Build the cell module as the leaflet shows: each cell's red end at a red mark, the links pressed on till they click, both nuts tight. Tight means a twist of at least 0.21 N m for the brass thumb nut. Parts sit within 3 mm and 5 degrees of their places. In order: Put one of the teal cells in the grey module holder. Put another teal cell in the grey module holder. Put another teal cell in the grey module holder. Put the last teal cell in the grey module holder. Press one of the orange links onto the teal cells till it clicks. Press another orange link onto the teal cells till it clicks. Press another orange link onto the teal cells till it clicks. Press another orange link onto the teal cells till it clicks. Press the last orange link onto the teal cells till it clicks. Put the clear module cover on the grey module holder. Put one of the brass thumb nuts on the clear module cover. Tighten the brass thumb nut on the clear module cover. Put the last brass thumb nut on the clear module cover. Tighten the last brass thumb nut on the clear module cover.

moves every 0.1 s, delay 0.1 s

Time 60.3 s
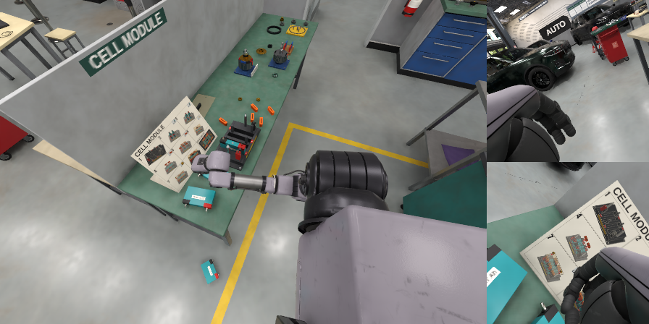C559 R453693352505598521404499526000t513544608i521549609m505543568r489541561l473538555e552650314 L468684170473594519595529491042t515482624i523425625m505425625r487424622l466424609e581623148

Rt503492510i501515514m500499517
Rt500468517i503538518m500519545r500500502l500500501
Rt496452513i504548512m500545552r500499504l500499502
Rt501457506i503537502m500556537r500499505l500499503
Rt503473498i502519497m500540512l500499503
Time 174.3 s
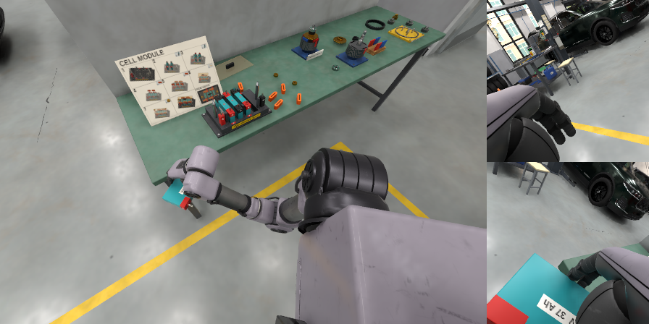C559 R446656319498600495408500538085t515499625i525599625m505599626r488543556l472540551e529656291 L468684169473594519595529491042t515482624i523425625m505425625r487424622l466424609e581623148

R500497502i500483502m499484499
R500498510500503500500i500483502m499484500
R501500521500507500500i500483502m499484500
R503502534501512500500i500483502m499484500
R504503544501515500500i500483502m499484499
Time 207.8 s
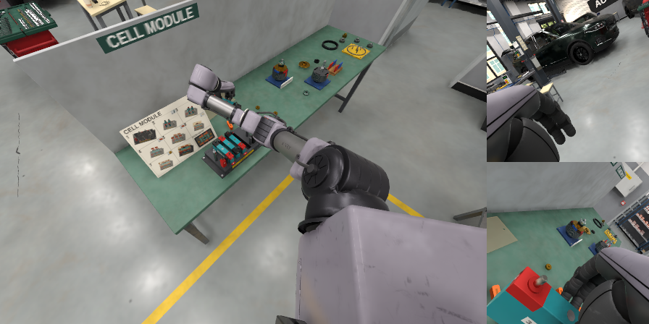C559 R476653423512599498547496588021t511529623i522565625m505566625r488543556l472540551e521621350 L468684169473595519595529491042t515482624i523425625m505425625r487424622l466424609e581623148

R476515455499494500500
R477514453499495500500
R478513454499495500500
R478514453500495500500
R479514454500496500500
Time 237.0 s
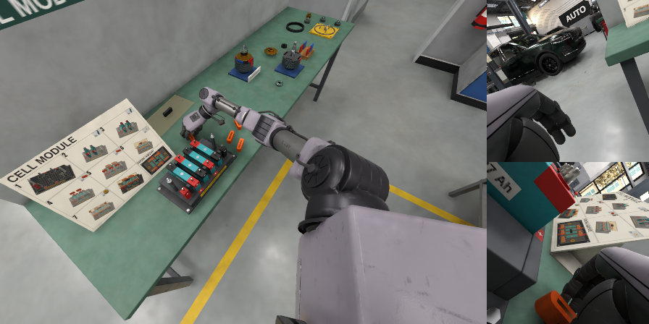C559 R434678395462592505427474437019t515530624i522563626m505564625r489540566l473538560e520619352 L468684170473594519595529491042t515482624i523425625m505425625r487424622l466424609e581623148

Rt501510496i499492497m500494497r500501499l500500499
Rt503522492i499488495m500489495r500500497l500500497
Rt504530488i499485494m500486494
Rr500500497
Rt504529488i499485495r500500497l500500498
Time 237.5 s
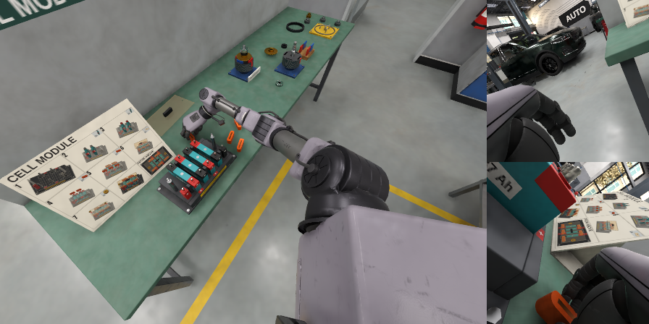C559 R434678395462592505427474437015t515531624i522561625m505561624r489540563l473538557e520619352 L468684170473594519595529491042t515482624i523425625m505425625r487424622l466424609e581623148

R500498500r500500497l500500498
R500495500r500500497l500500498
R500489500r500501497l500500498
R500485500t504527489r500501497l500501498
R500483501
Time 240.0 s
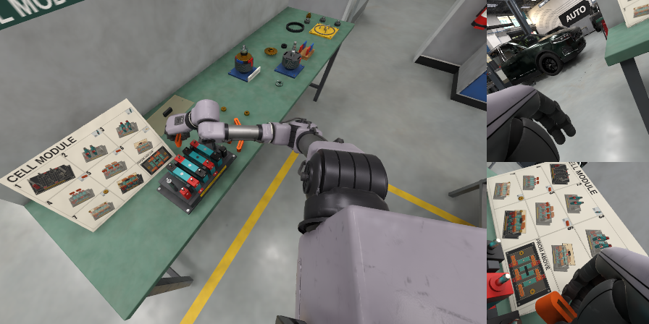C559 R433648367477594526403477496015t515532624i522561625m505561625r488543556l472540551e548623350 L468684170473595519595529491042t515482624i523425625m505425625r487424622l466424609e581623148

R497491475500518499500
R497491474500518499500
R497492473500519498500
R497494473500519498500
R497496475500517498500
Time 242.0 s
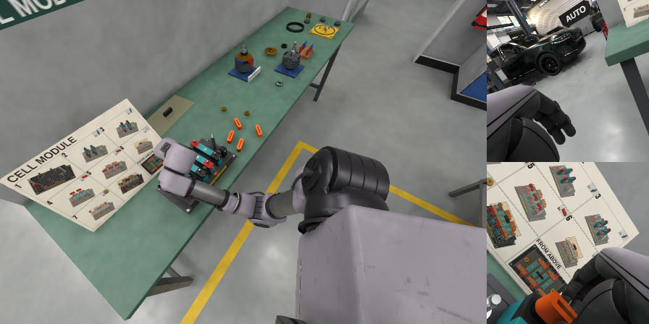C559 R431651344499595532416482550015t515532624i522561625m505561625r488543556l472540551e516653294 L468684170473594519595529491042t515482624i523425625m505425625r487424622l466424609e581623148

R500508500
R500507500
Rt505526490
hold
R500501499t505528489i499486495
R500498499
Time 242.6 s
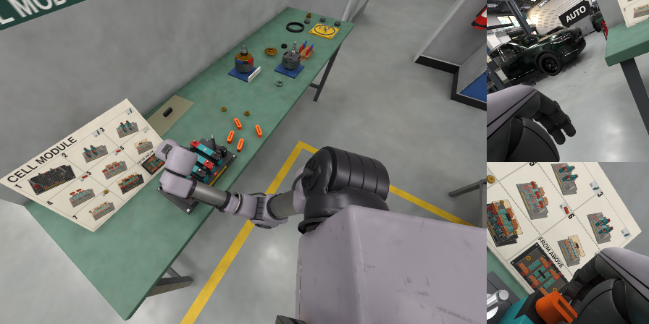C559 R431653344499595532416482551015t514531624i522561625m505561624r488543556l472540551e517653294 L468684170473594519595529491042t515482624i523425625m505425625r487424622l466424609e581623148

R500497499
hold
R500498500
Rt504526489
Rt503520493i499489496m500491496
R500499500t501507498i500496499m500497499
R500500499t500499500i500501500m500501500
hold
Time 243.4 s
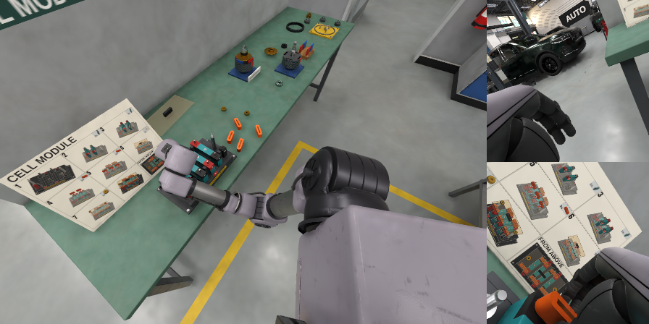C559 R431652344499595532416482550016t515531624i522561625m505562625r488543556l472540551e517653294 L468684170473594519595529491042t515482624i523425625m505425625r487424622l466424609e581623148

Ri500501500m500501500
R500500500t500500499
R500498500t500498500i500503500m500503500
R500490500500500501500t500493500i501507500m500507500r500499503l500499502
R500480500499499502500r500498506l500499504
R501473501498499506500m500504500r500497507l500499504
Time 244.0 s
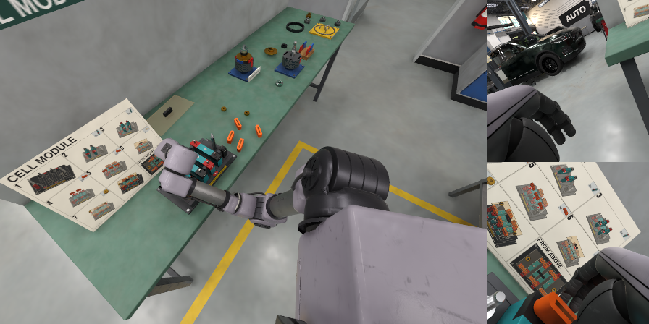C559 R431650344499595532416482550024t515527624i522566626m505567625r488543556l472540551e516653294 L468684170473594519595529491042t515482624i523425625m505425625r487424622l466424609e581623148

R502469501497498511500m500501500r500498506l500499505
R503475501496498514500r500499504l500499504
R503482501496498515500l500499504
R502487501496498515500r500500502
R502489500496497514500
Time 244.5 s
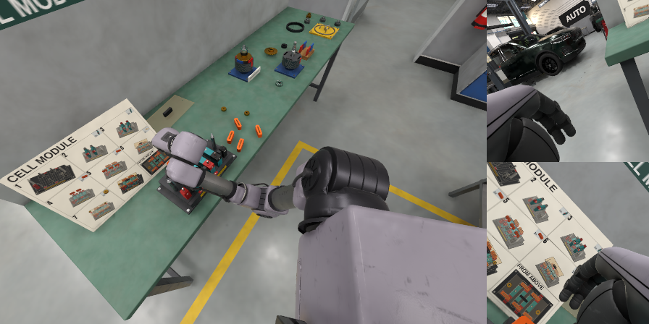C559 R431637344479594527419468549033t515523624i523571626m505571625r489540565l473538558e520652303 L468684170473594519595529491042t515482624i523425625m505425625r487424622l466424609e581623148

R502492500497498511500
R501494500498499508500
R500497500
hold
hold
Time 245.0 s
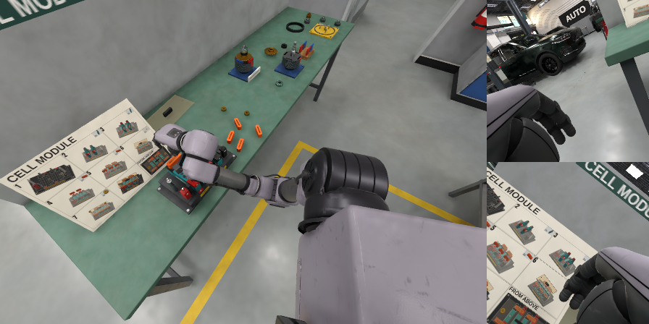C559 R432633344463590522424457549033t515523624i523571626m505571625r489540566l473538559e530652310 L468684170473594519595529491042t515482624i523425625m505425625r487424622l466424609e581623148

hold
B500500499
B500500491
B499500477
B499500460
B499500445
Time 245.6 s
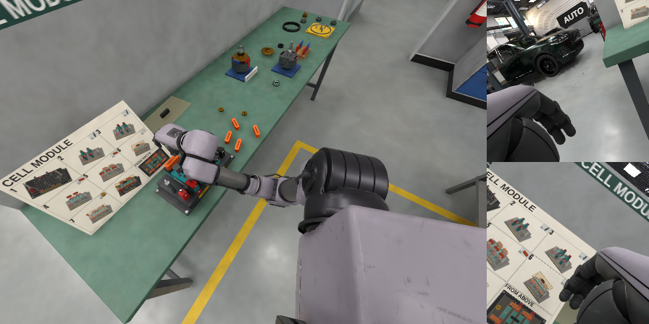C559 R431633344462590522424457549033t515523624i523571626m505571625r489540566l473538559e530652311 L468684170473594519595529491042t515482624i523425625m505425625r487424622l466424609e581623148

B499500436
B499500431
R500500500500500500500 B498499431
B498499434
B499500445
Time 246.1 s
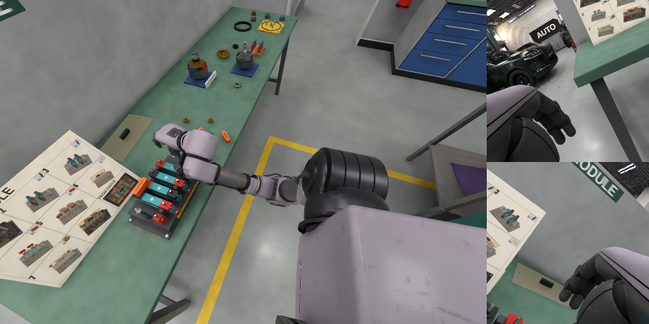C559 R431633344462590521424457549033t515523624i523571626m505571625r489540566l473538559e530652311 L468684169473595519595529491042t515482624i523425625m505425625r487424622l466424609e581623148

R500500500500500500500 B500500458
B500500474
hold
hold
R500501499
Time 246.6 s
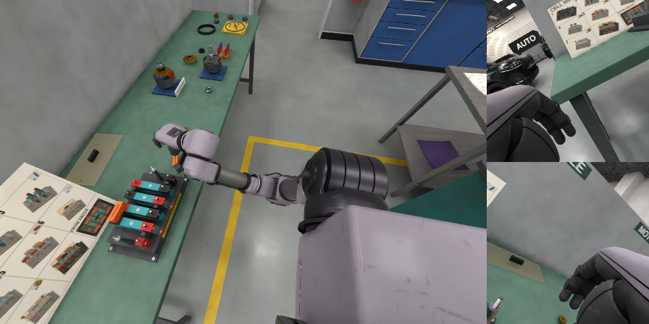C559 R432633344462590521424457548033t515523624i523571626m505571625r489540566l473538559e531652311 L468684170473594519595529491042t515482624i523425625m505425625r487424622l466424609e581623148

hold
hold
R499503505501496499500
R498507510503491497500
R497510515505487496500
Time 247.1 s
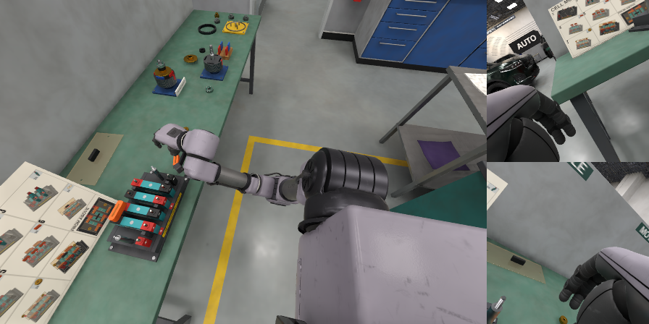C559 R431634344462590521423457547033t515523624i523571626m505571625r489540566l473538559e532651313 L468684169473594519595529491042t515482624i523425625m505425625r487424622l466424609e581623148

R496512517507485497500
R496513518508484497500
R496514518509484496500
R496513519510484496500
R496513519510484497500
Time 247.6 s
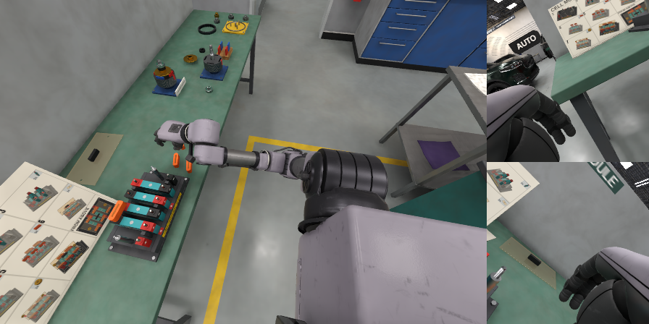C559 R429640353463590523411459519033t515523624i523571626m505571625r489540566l473538559e543640334 L468684170473594519595529491042t515482624i523425625m505425625r487424622l466424609e581623148

R496514519509483496500
R496515519509483495500
R495514519508483495500
R495514519508483495500
R495513519508483495500
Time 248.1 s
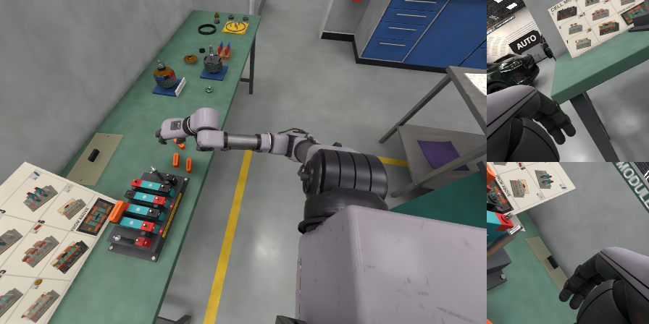C559 R427648363463589527407466485033t515523624i523571626m505571625r489540566l473538559e546629345 L468684170473594519595529491042t515482624i523425625m505425625r487424622l466424609e581623148

R496513520508483495500
R496514520507483494500
R496514520506483494500
R495514520503482495500
R495515521501481496500
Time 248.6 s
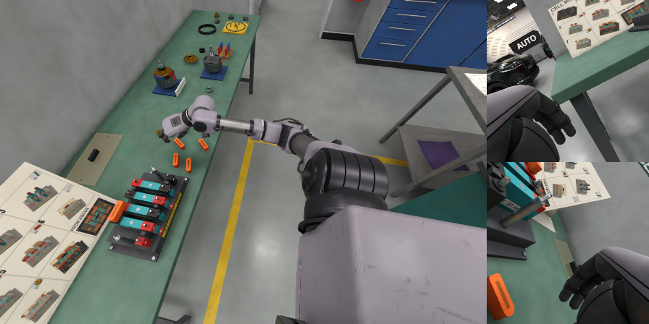C559 R425655374463589527414479453033t515523624i523571626m505571625r489540566l473538559e539624350 L468684170473594519595529491042t515482624i523425625m505425625r487424622l466424609e581623148

R496516520500481497500
R497517518499483499500
R498517513499487501500
R498516508499491501500
R499511504
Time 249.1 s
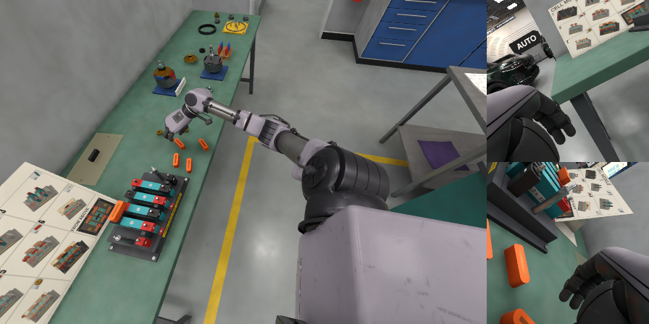C559 R423664383459590515432481429033t515523624i523571626m505571625r489540566l473538559e524622350 L468684170473594519595529491042t515482624i523425625m505425625r487424622l466424609e581623148

hold
R501501500500500500500
hold
hold
R499508500500499499500
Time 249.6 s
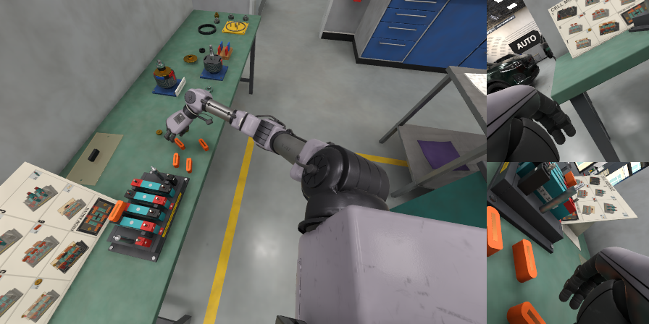C559 R422666384458590513435480426033t515523624i523571626m505571625r489540566l473538559e521622350 L468684170473594519595529491042t515482624i523425625m505425625r487424622l466424609e581623148

R499516500
R499518500
R500515500
R500513500501500500500
R500512500i500497500m500498500
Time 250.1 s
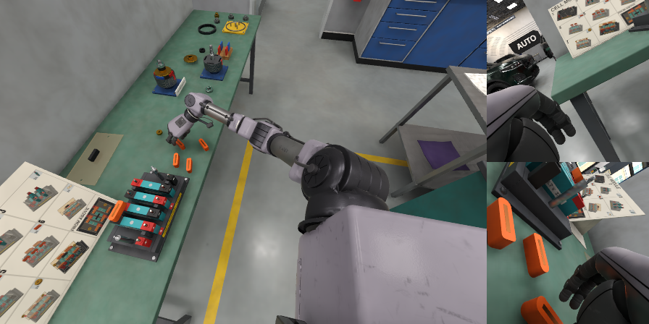C559 R422673384459590512436481426033t515523624i523571626m505571625r489540566l473538559e517623348 L468684170473594519595529491042t515482624i523425625m505425625r487424622l466424609e581623148

R500511500t500504501i499494500m500495500
R500510500t500507501i499494500m500492500
R500506500t500510500i499494499m500495500
Rt500505500i499494500m500495500
Rt500505500m500495500
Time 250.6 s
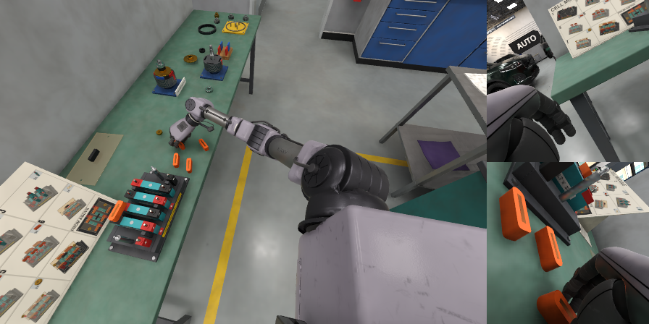C559 R422678384459590513436481425020t515529625i522564625m505564625r489540566l473538559e515624346 L468684170473594519595529491042t515482624i523425625m505425625r487424622l466424609e581623148

Rt501510497i500495498m500495498r500500499l500500499
Rt503522492i499491496m500491496r500500497l500500497
Rt504527489i499488495m500489494
Rr500500497
Rt503527489i499486495m500488494r500500497l500500498
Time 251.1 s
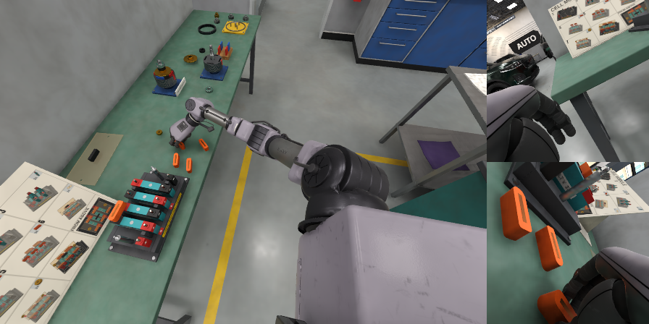C559 R422678384459590513436482425015t515532624i522562625m505562625r489540564l473538557e516624346 L468684170473594519595529491042t515482624i523425625m505425625r487424622l466424609e581623148

R499497500t503528488m500487494r500500497l500500498
R500493500t503527488r500500497l500500498
R500484500t503527489m500488494r500501497l500501498
R500475501t503526489l500501498
R500462501
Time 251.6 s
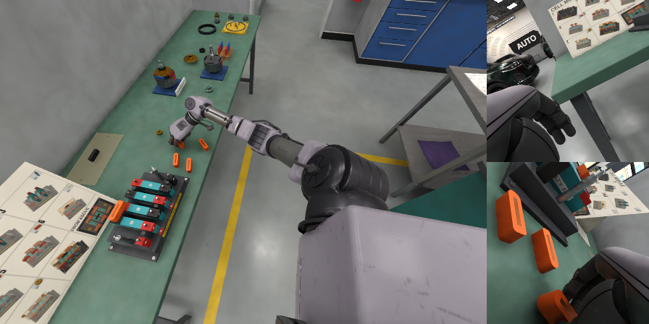C559 R422675384459590513436482425014t514532624i522562625m505562625r489540559l473538554e517624347 L468684169473594519595529491042t515482624i523425625m505425625r487424622l466424609e581623148

R500453501t504525490i499487495m500488495r500501498l500501498
R500450500
R500452499
R500461500t503525490r500501499l500501499
R500473500
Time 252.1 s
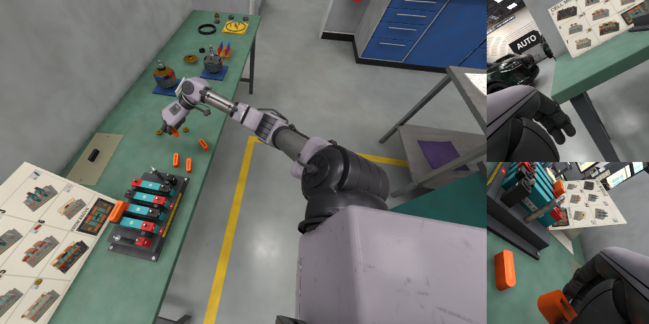C559 R422652384459590513436482425015t515532624i522562625m505562625r488542557l472540551e523617353 L468684170473594519595529491042t515482624i523425625m505425625r487424622l466424609e581623148

R500485500
hold
hold
hold
hold
B500501500
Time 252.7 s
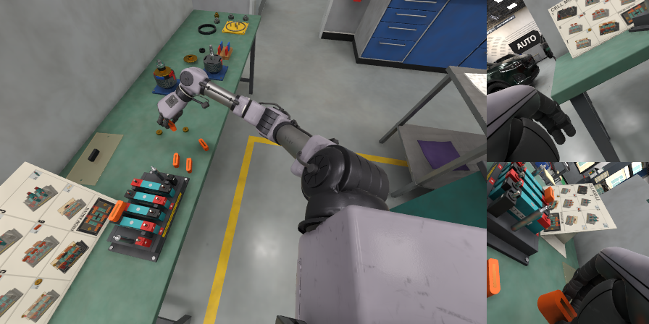C559 R422645384459590513436482425015t515532624i522562625m505562625r488543556l472540551e523615355 L468684170473594519595529491042t515482624i523425625m505425625r487424622l466424609e581623148

B496507500
B490519500
B484533500
B479544500
B475551500
